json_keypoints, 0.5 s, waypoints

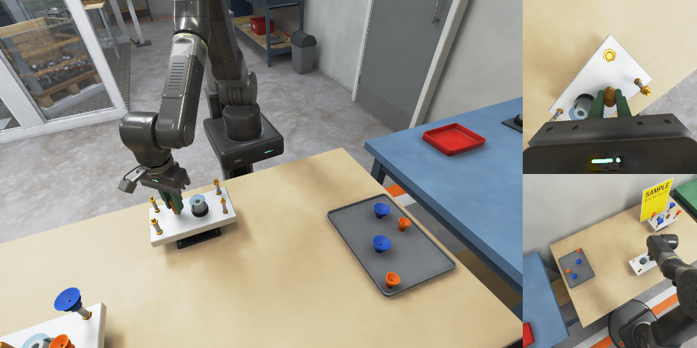R 422 -316 968, 0 0 -100, -71 -70 0, 19. Base. Camera 960 -266 1479, -71 25 -66, 39 92 -6
{"arm": {"points": [422.4, -316.5, 1088.0, 436.3, -302.5, 968.0, 408.4, -330.4, 968.0]}, "base": [0.0, 0.0, 0.000]}

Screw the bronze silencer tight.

{"arm": {"points": [422.2, -316.6, 1087.1, 435.7, -310.9, 967.1, 408.4, -322.0, 967.1]}, "base": [0.0, -0.1, 0.000]}
